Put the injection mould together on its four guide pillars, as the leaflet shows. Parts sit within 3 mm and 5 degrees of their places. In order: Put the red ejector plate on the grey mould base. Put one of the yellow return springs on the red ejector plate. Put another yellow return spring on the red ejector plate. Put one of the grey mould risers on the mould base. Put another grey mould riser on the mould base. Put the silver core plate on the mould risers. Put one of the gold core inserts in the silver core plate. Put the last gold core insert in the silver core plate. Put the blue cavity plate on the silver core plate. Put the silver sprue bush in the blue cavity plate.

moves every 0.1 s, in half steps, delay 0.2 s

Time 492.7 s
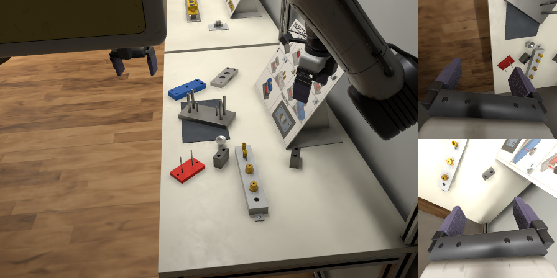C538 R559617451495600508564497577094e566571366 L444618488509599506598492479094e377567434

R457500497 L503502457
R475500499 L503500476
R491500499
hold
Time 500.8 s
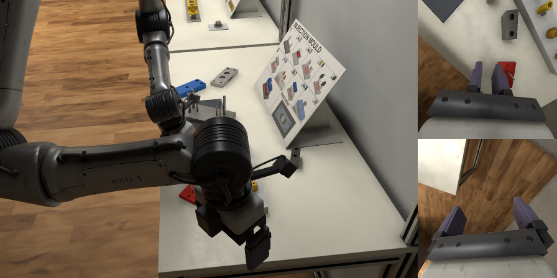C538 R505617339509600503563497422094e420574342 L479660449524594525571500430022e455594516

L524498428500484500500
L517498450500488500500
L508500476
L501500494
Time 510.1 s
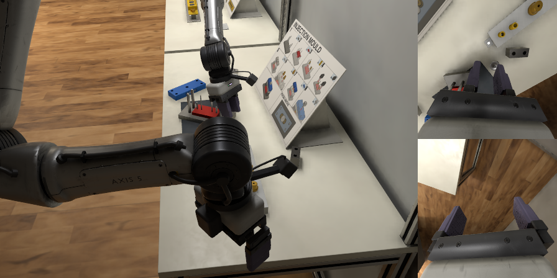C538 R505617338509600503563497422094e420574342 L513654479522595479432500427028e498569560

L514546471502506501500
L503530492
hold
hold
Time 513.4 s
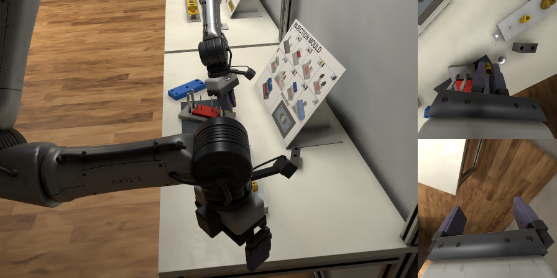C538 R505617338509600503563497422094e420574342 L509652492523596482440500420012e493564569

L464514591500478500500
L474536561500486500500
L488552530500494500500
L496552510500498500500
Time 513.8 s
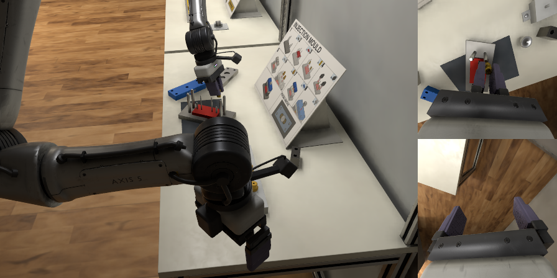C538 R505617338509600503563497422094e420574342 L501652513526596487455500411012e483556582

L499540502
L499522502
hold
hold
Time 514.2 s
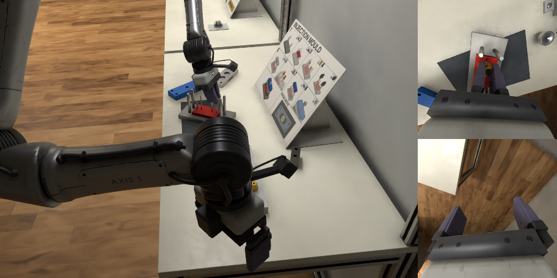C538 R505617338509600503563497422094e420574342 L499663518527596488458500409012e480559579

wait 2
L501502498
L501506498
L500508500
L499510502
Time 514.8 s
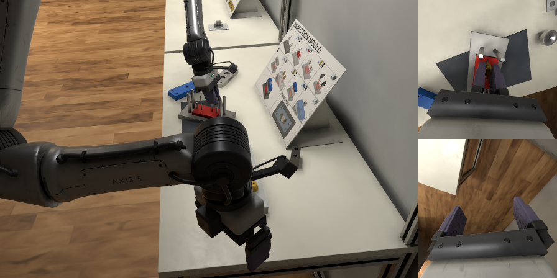C538 R505617338509600503563497422094e420574342 L499664518527596488458500409012e480560579

L500510500
L501510498
L500510500
L500510500
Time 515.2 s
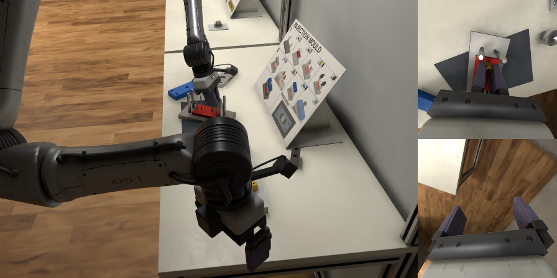C538 R505617338509600503563497422094e420574342 L499666517527596488458500409012e480561578

L500510500
L500510500
L500510500
L500510500502500501500
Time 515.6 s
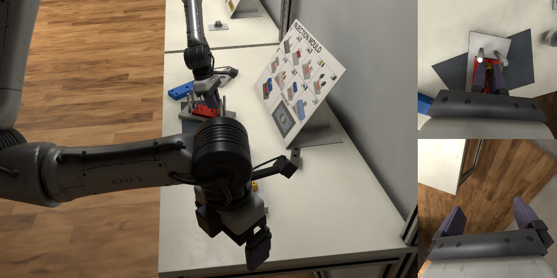C538 R505617338509600503563497422094e420574342 L499668517527596488458500409012e480563577

L500510500
L500510500
L500510500
L500506500
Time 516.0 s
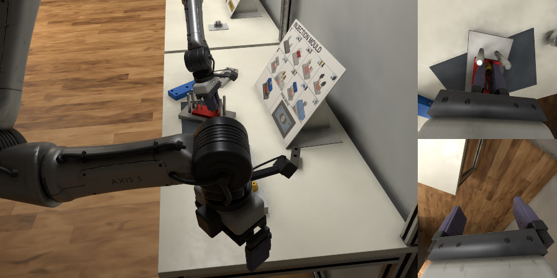C538 R505617338509600503563497422094e420574342 L499670517526596488458500409012e480564576

L500502500
hold
hold
L500502500500500500511
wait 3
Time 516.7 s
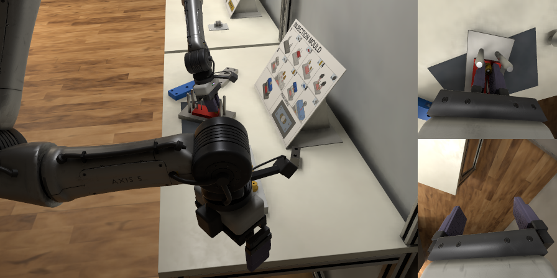C538 R505617338509600503563497422094e420574342 L499672517526596488458500409012e480565575

hold
hold
L502486501500500500504
L500462500
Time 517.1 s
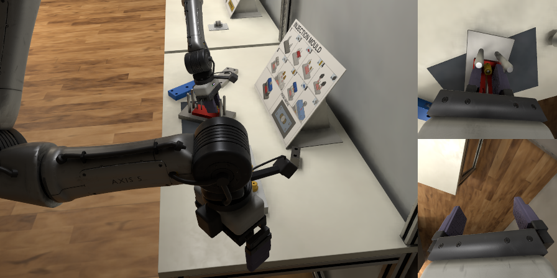C538 R505617338509600503563497422094e420574342 L499672517526596488458500409023e480565575

L500440500
L501426498
L508428479502508501500
L518446448502520504500
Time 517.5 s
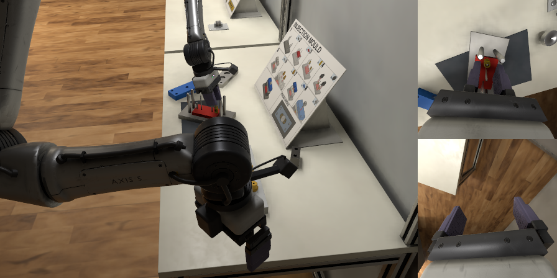C538 R505617338509600503563497422094e420574342 L499662517526596488458500409027e480560579

L527468418502530504500
L532488404502534504500
L533498402503536507500
L535504402506538506500e561532429
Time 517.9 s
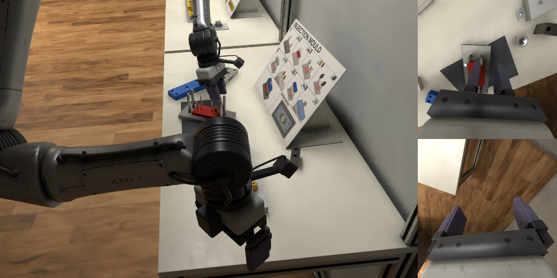C538 R505617338509600503563497422094e420574342 L503652507523596486446501416027e487558578

L535506402504538505500
L533506402504538505500
L536506405507536504500
L536508405507536504500
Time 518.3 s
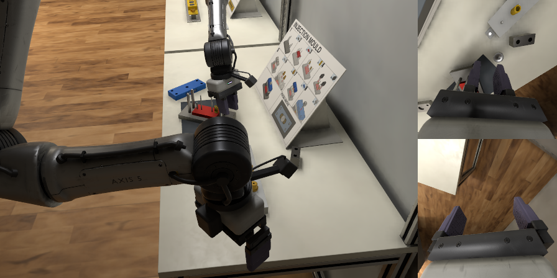C538 R505617338509600503563497422094e420574342 L511653483514598484422500437027e501565563

L533518405505536503500
L533532410505534503500
L525542430503528502500
L514544459502516501500
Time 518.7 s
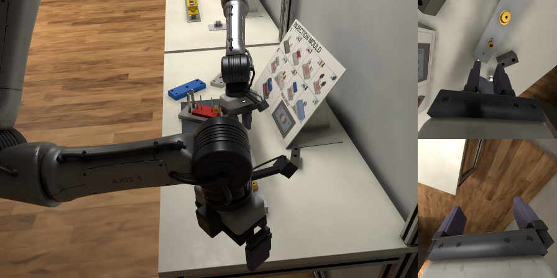C538 R505617338509600503563497422094e420574342 L519656462507599486408500461027e514568542

L504534486
L499516497500502500500
hold
hold
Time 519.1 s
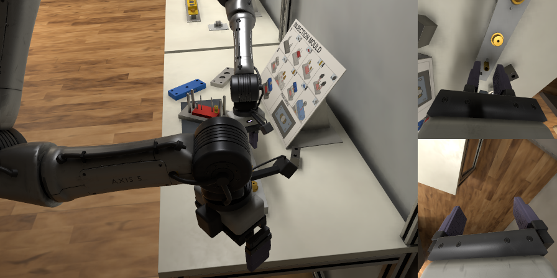C538 R505617338509600503563497422094e420574342 L521664454504599487404500471027e517571527

hold
L500518500e500504488
L498538499e503504473
L499538497
L503528499
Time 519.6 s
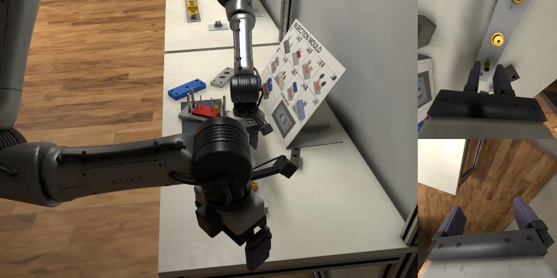C538 R505617338509600503563497422094e420574342 L521666454504599486404500471027e517571526

L499516502
hold
L500500500
L502500501500498500472
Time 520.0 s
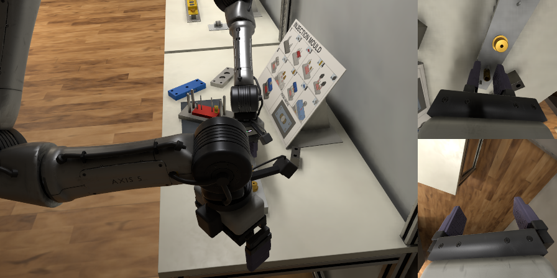C538 R505617338509600503563497422094e420574342 L521673454504599486404500471027e516573521

hold
L500500500
hold
hold
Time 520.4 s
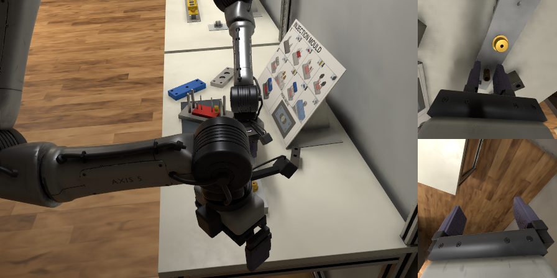C538 R505617338509600503563497422094e420574342 L521673454504599486404500471023e516573521

hold
hold
hold
L500478500
L497456505
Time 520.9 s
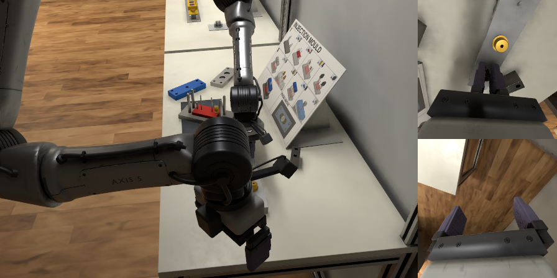C538 R505617338509600503563497422094e420574342 L521673454504599486404500470012e516573521

L488448528500492500500
L474450552500482500500
L462460576502474501500
L457472588502470501500
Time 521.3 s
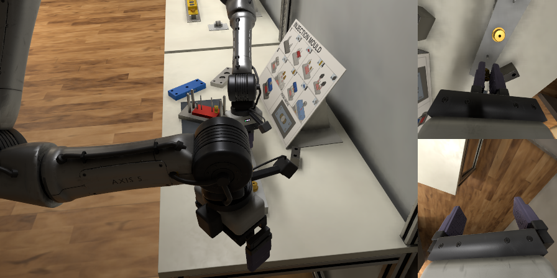C538 R505617338509600503563497422094e420574342 L519663458505599486406500466012e518570528

L452480592500468500500
L451484594500468500500
L452486595500468500500
L453486594500468500500
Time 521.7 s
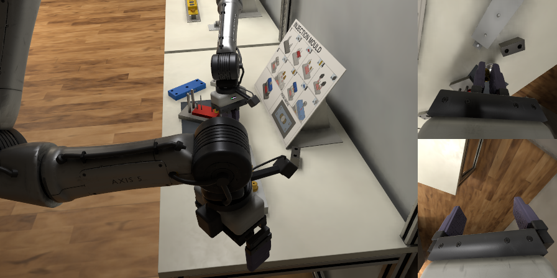C538 R505617338509600503563497422094e420574342 L510657477508599488416500446012e511567548

L451486594500468500500
L453486594500468500500
L453488594500468500500
L453490594500468500500
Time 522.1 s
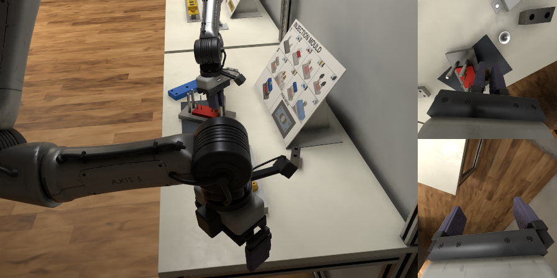C538 R505617338509600503563497422094e420574342 L499654497510599491432500427012e500562567

L453494591500470500500
L458504582500472500500
L471524557500480500500
L485542531500490500500
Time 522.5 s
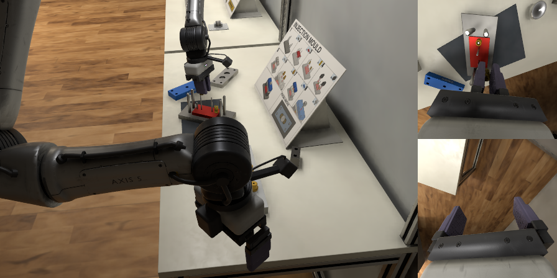C538 R505617338509600503563497422094e420574342 L489652518512599493451500413012e487554581

L494546510
L498538503
L500522500
hold
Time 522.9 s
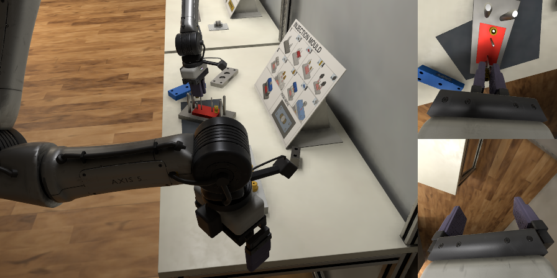C538 R505617338509600503563497422094e420574342 L486661524513599494457500410012e482554583

hold
hold
L498500499
L497502498
L496506500
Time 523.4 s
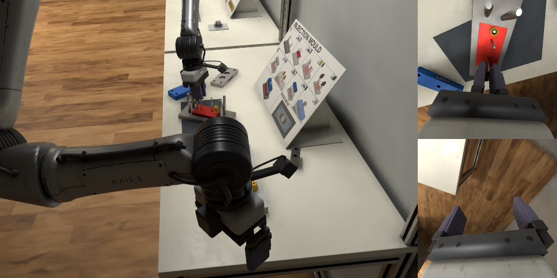C538 R505617338509600503563497422094e420574342 L486662524513599494457500410012e482556582

L498508499
L500510500
L500510500
L500510500
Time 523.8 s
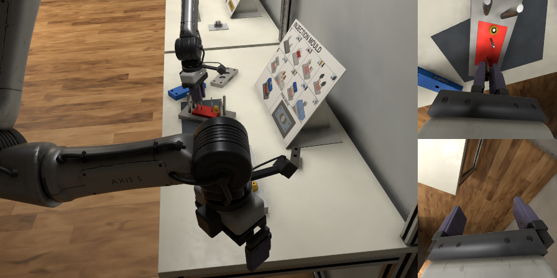C538 R505617338509600503563497422094e420574342 L485663524513599494457500410012e482557581

L502510501
L502510501
L500510500
L498510499
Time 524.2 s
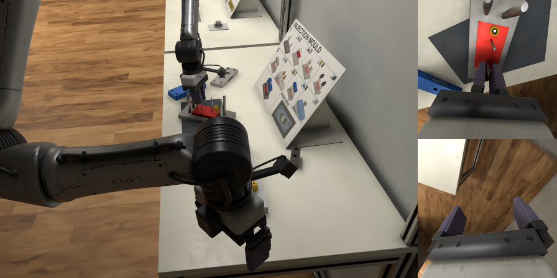C538 R505617338509600503563497422094e420574342 L486666524513599494457500410012e482558580

L500510500
L500510500
L500510500
L500510500
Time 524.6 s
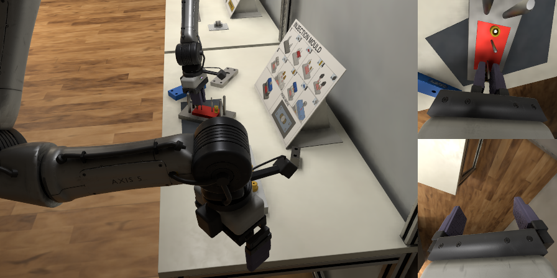C538 R505617338509600503563497422094e420574342 L486668524513599494457500410012e482559579

L499510502
L500508500
hold
hold
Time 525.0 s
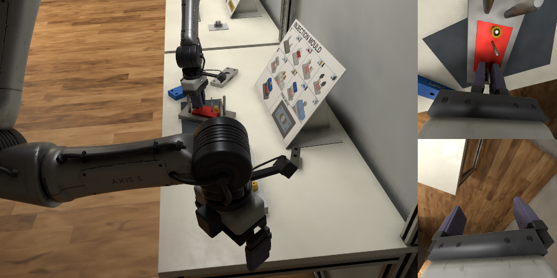C538 R505617338509600503563497422094e420574342 L485671524513599494457500410012e482561578

hold
L500500500500498500511
hold
hold
hold
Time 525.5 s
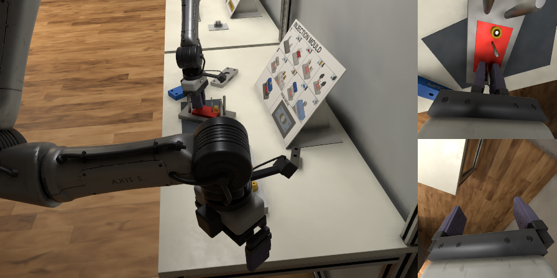C538 R505617338509600503563497422094e420574342 L486671524513599494458500409013e482561578

hold
hold
L500488500
L500466500
L499446502502500501540
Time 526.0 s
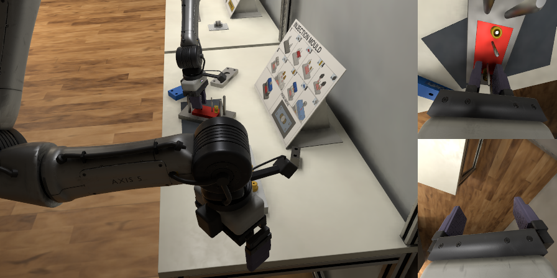C538 R505617338509600503563497422094e420574342 L486671524513599494458500409023e482561578

L499434502502500501540
L505440484499502497540
L512462458498502496540
L520488430498502496540
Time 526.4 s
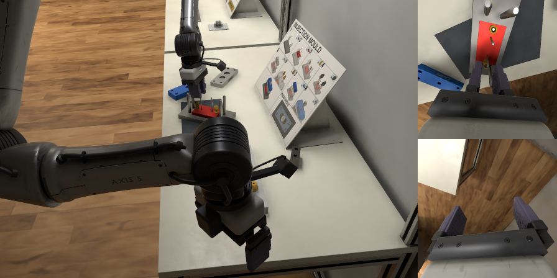C538 R505617338509600503563497422094e420574342 L486658523513599495457501409024e482555583

L526506410499502494537
L527518404497502493500
L528522402497502493500
L527524404497502493500
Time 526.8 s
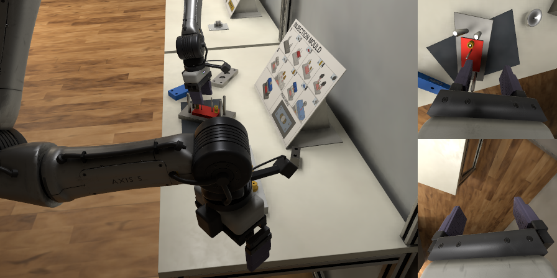C538 R505617338509600503563497422094e420574342 L490656507516598493456501410059e485560577

L528524402497502493500
L527524404496504495500
L530524403496504495500
L529524405497502493500
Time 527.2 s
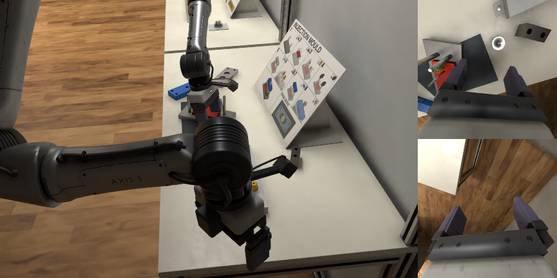C538 R505617338509600503563497422094e420574342 L496662486521597490455501411074e489572562

L525522407497502493500
L521520421496502495500
L515514441498502496500
L510508466
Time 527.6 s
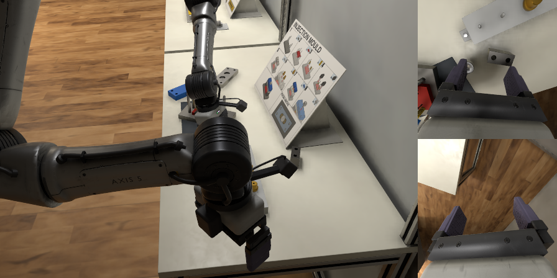C538 R505617338509600503563497422094e420574342 L502667465525596487453501412074e492580544

L504502486
L501500498
hold
hold
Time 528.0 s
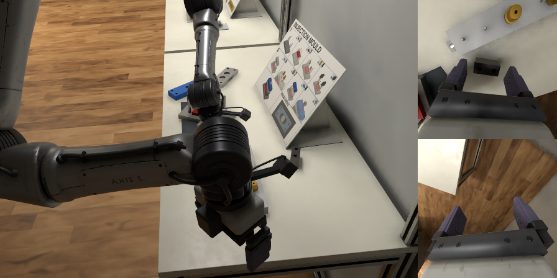C538 R505617338509600503563497422094e420574342 L504669459526596487452501412074e493583535

L497518501
L497536501498500499500
L498536499
L500526500
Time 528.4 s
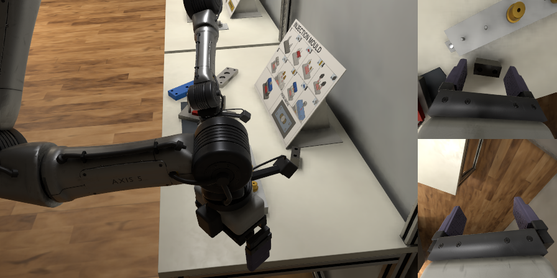C538 R505617338509600503563497422094e420574342 L504671459526596487452501412074e493583535

L500514500
hold
hold
L502500501500500500460
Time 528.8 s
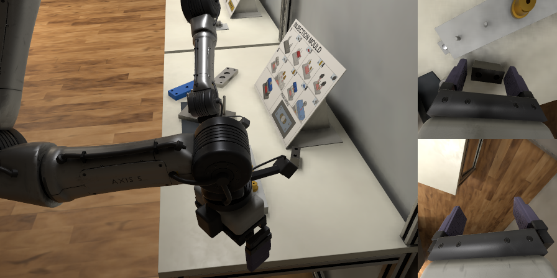C538 R505617338509600503563497422094e420574342 L504676459526595486452500412074e491585532

L500500500500500500460
L500500500500500500460
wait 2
L500500500500500500460
L500500500500500500460
